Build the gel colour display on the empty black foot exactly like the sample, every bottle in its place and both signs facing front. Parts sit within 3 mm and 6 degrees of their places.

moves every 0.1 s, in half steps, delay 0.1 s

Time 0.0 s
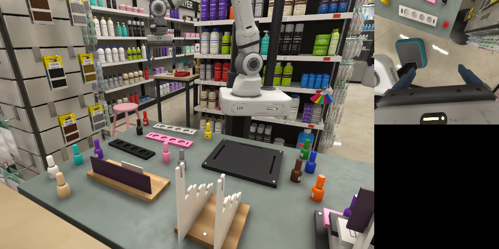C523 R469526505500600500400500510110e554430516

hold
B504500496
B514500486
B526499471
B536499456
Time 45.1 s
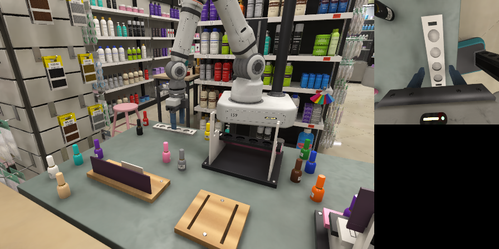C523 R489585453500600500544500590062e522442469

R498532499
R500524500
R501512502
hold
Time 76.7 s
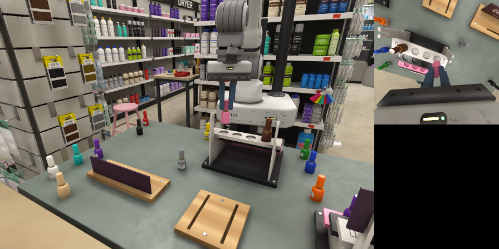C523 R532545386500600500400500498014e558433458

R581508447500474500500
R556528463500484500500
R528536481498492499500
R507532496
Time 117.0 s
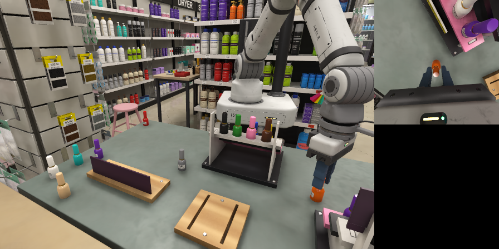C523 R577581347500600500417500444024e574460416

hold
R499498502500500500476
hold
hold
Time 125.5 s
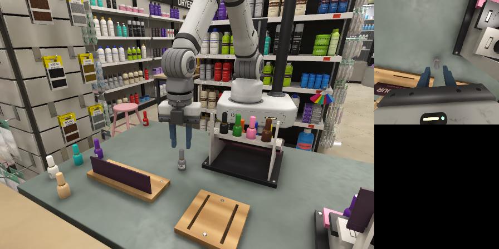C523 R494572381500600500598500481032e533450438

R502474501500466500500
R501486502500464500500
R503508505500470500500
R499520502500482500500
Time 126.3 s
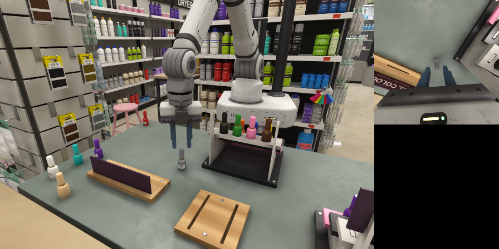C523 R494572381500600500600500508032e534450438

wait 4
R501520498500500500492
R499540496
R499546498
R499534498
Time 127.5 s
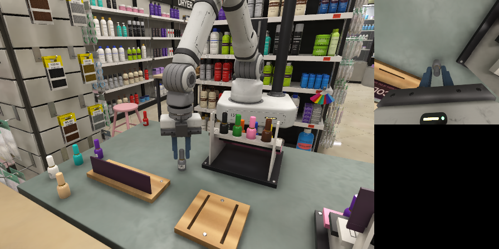C523 R494581381500600500600500508024e531455434

hold
R500500500
hold
hold
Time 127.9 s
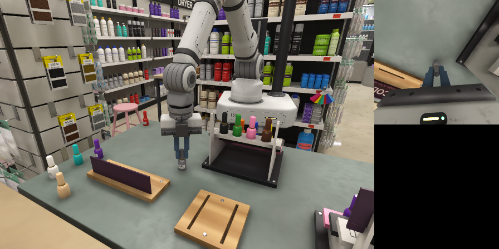C523 R494581381500600500600500508014e531455434

hold
R500474500
R500446500500498500500
R501416502498484499500
R503406505500468500500
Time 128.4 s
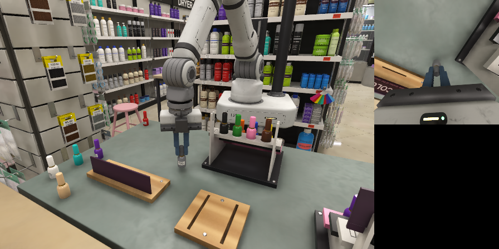C523 R494574381500600500600500509014e534450438

R503414505500446500500
R506430508500430500500
R509444513500422500500
R513448520500422500500
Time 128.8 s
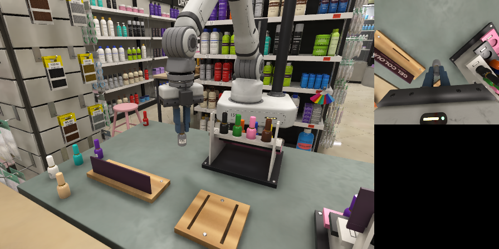C523 R495557382500600499587501549014e539443446

R519458528501422498500
R525468536501422498500
R530482541500420500500
R534492544500420500500
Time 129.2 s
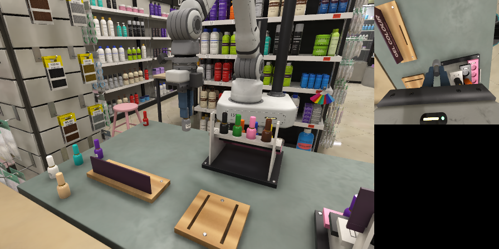C523 R500549388500600499547500588014e544438454

R538500543502420501500
R541502538502422501500
R547500532500422500500
R551498524500420500500
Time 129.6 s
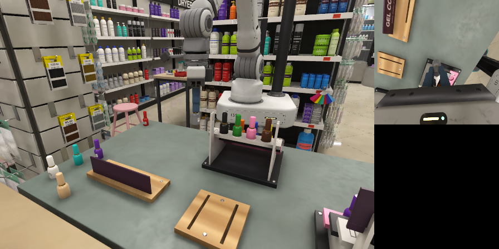C523 R508549397500600500492500600014e550434460

R554500515501420498500
R556502509501422498500
R555502503500422500500
R556504501500420500500
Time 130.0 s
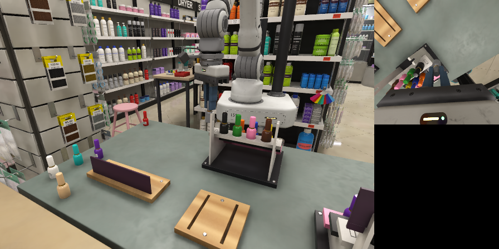C523 R519549400500600500439500579014e555432464

R557514497500420500500
R552528498501426498500
R537540500501446498500
R521544499500470500500
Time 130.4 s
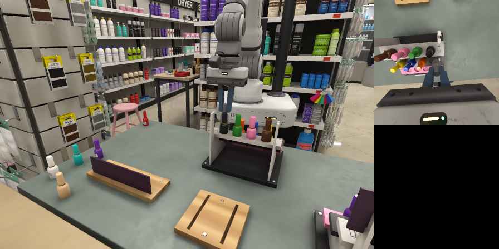C523 R531553399500600500407500536014e558432462

R508536500500488500500
R502524501
hold
R500502500
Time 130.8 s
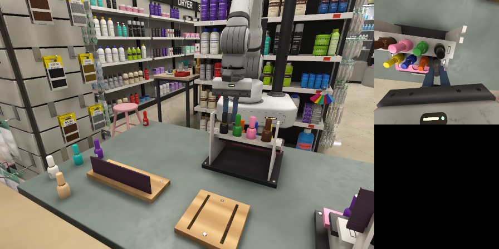C523 R532560399500600500404500527014e557433458

hold
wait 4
R498502499
R498506499
R498508499
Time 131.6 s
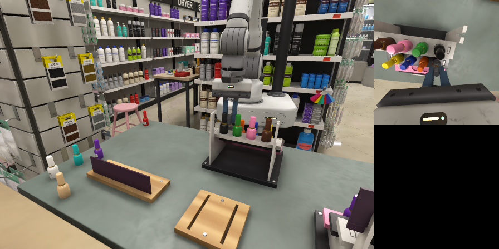C523 R532561399500600500404500528014e556433458

R500506500
R500506500
R500508500
R500508500
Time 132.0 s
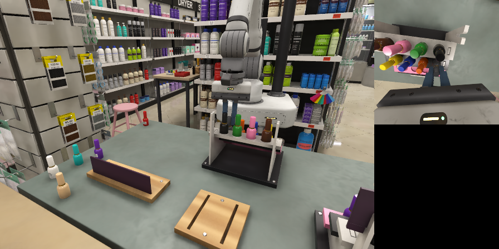C523 R532562399500600500404500528014e556434456

R500508500
hold
hold
R500504500500500500510
hold
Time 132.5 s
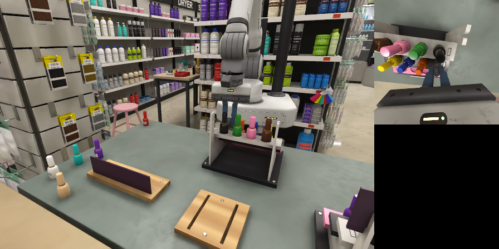C523 R532563399500600500404500528014e556434456

hold
hold
R499494502
R499474502
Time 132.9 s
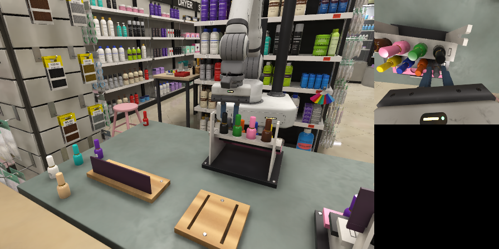C523 R532563399500600500404500528024e556434456

R498450499500498500508
R485426500500492500500
R469414500500482500500
R440424500500470500500
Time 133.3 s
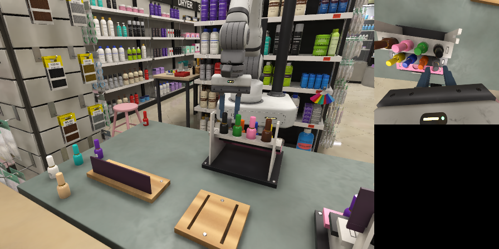C523 R530552399500600500403500524032e558431464

R415448500500460500500
R399480499500454500500
R392502500500452500500
R392518500502450501500
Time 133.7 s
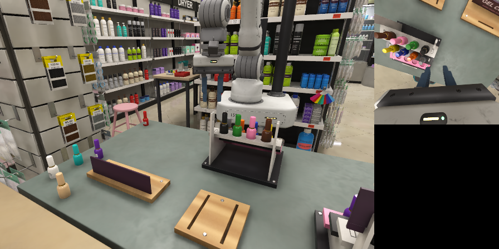C523 R512543399500600500400500495032e552432464

R394526500502450501500
R394530500499450502500
R394530500499450502500
R394530500499450502500
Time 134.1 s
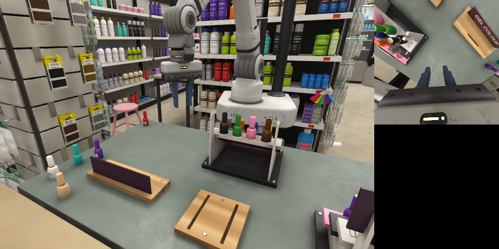C523 R490548399501600500409501460032e539438457

R393532498499450502500
R393532498499450502500
R394532500500450500500
R394530500500450500500
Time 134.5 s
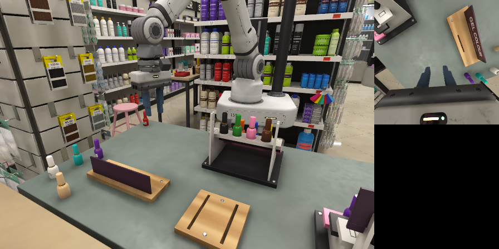C523 R468554399500600500429501430032e525447451

R394530500499450502500
R394530500499450502500
R395532498499452502500
R395534498499456502500
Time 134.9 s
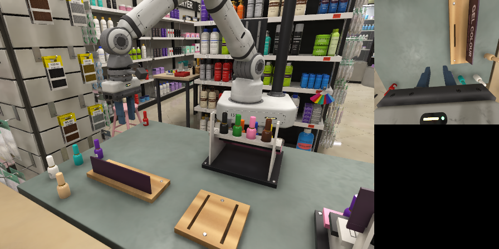C523 R446560400500600501459501409032e510460448

R401536500499464502500
R415538500499476502500
R434538501499488502500
R463532498500494500500
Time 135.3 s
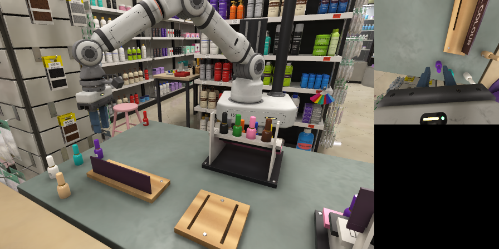C523 R426568400500600501480501402032e498474446

R485524500
R498512499
R502504501
hold
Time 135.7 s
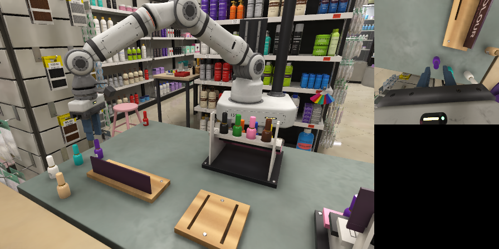C523 R423572400500600501482501402032e496478445

hold
hold
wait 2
R500522500500500500492
R500542500
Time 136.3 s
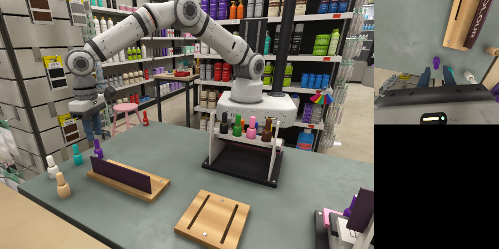C523 R423572400500600501482501402032e496478445

R500546500
R500532500
R502516501
R500506500
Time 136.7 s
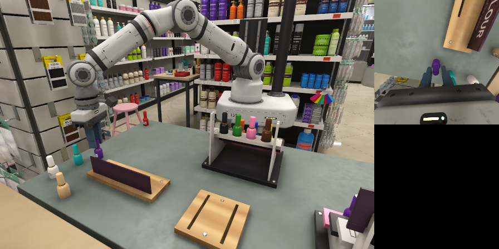C523 R423581400500600501482501402024e494481444

hold
R500498500498500501476
hold
R500498500500500500500
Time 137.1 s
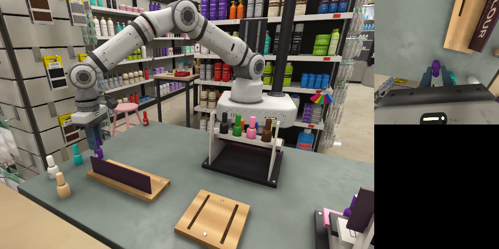C523 R423581399500600500482500402024e495481444

hold
R500502500
hold
hold
hold
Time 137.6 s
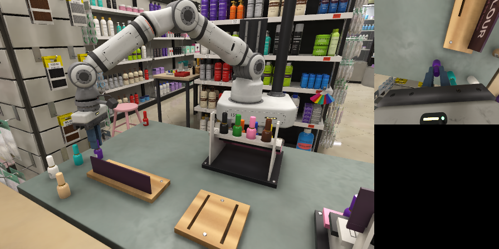C523 R423581399500600500482500402014e495481444

R514484502500502500500
R532466505500506500500
R562454507500522500500
R589458510500540500500
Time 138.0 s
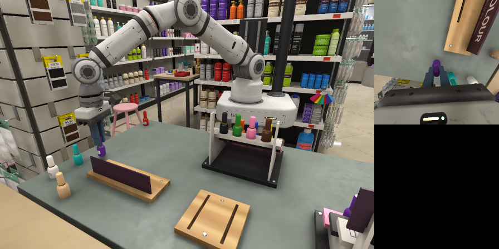C523 R430575400500600500475500403014e499473445

R601466509500558500500
R601470509501570498500
R597474508501576498500
R595476507501578498500
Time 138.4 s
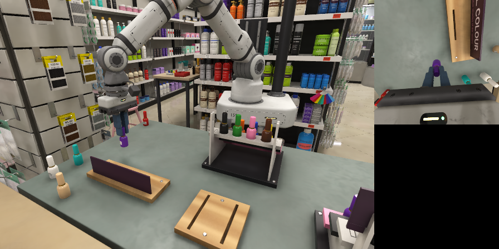C523 R450569402499600500433500425014e512457448

R597476510501578498500
R597476510501578498500
R597476510500578500500
R597476508500580500500
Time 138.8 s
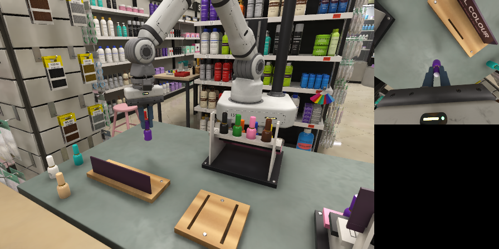C523 R471564403499600500404499473014e525446452

R597476510501580498500
R595476509501578498500
R595476509501578498500
R595476507501578498500
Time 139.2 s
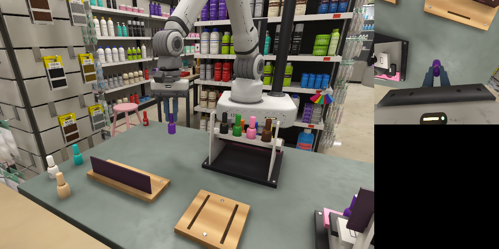C523 R491559405500600500404500529014e538438457

R595476507501578498500
R595476509501578498500
R597478510500578500500
R597482508500578500500
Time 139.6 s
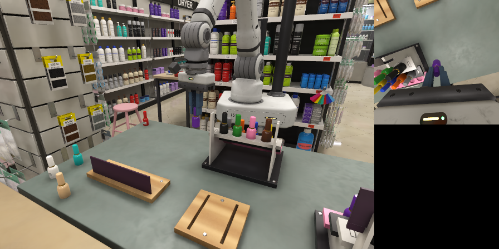C523 R511554407500600500435500576014e551433463

R597492508501578498500
R597504508501578498500
R591530508501568498500
R579552507498552499500
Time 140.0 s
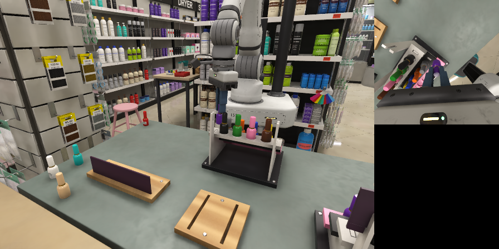C523 R531556409500600500483500598014e559430467

R548560505499532498500
R520552501501516498500
R504536499
R500522500
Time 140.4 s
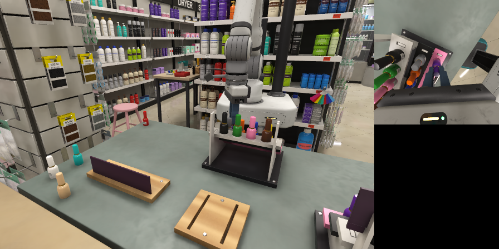C523 R538567409501600500498500600014e558432460

R500510500
hold
hold
hold
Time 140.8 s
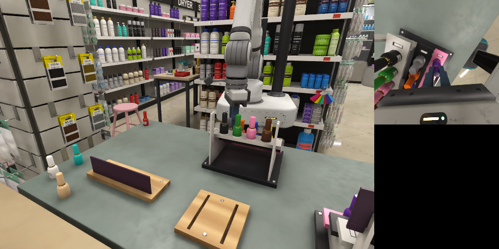C523 R538568409501600500498500600014e557433459

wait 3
R499502502
R499504502
R499506502
R500506500
R500506500
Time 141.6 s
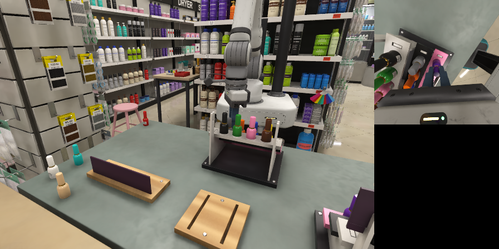C523 R538569409500600500498500600014e557433458

R500508500
R502508501
R500508500
R500504500
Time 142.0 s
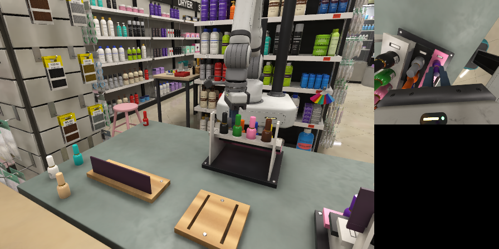C523 R538571409501600500498500600014e556434457

hold
R500502500
hold
hold
R500500500
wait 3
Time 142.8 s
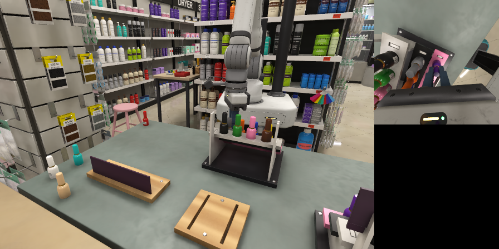C523 R538571409500600500498500600014e556434457

R500500500500500500510
hold
hold
hold
R500490500
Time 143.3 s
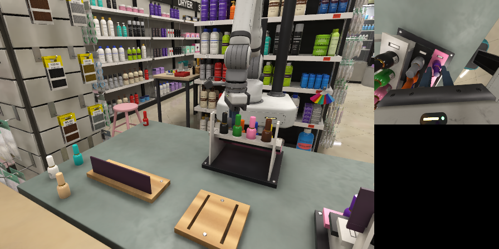C523 R538571409500600500498500600024e556434457

R500466500
R496438501500498500508
R485412500500496500500
R466404495500490500500
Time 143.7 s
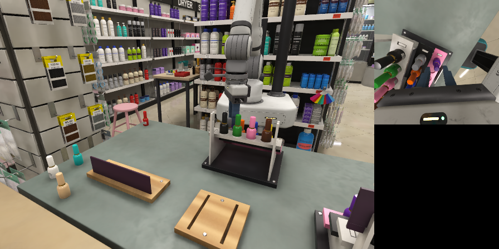C523 R536559409500600500496500600032e560430466

R439416490500480500500
R412442487500470500500
R393472483500466500500
R386496484500464500500
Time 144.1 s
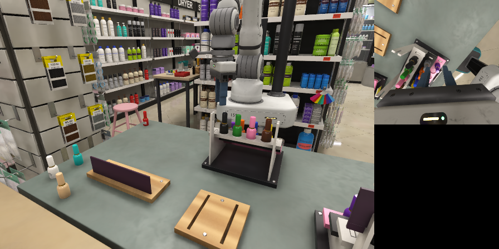C523 R520546407501600499478501598032e558430470

R384512483502462501500
R385520481501460502500
R385524481499462502500
R386526484499462502500
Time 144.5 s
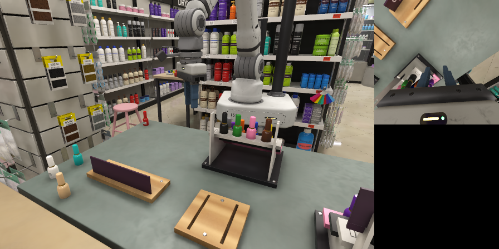C523 R496549403501600500452500588032e544435461

R386526484500462500500
R387524482500462500500
R385524481499462502500
R384524483499462502500
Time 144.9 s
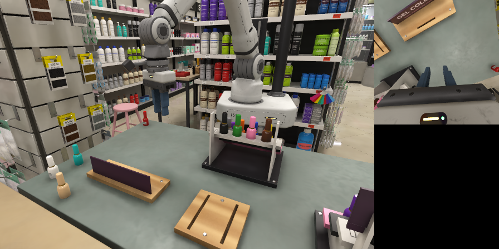C523 R472554400501600500430501572032e529444453

R386524484499462502500
R386526484499462502500
R387524482499462502500
R385524481499464502500
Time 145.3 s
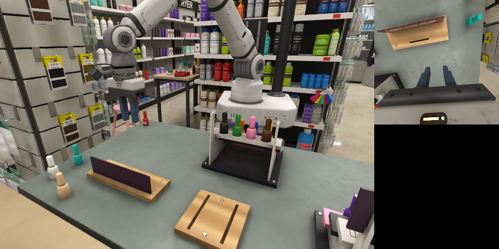C523 R449559397501600500413501550032e514457447

R385524481499464502500
R386526484499464502500
R386528484500468500500
R393530483500474500500
